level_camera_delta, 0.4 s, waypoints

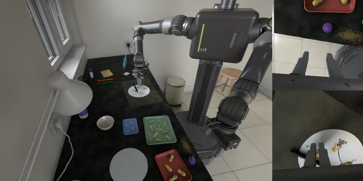R 1 608 961, 0 100 0, 75 0 -66, 6. L 282 529 328, -6 100 -4, -25 2 97, 39. Camera 632, -3 57 82, 100 5 0

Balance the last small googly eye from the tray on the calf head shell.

R502495496500526500501 L500500500
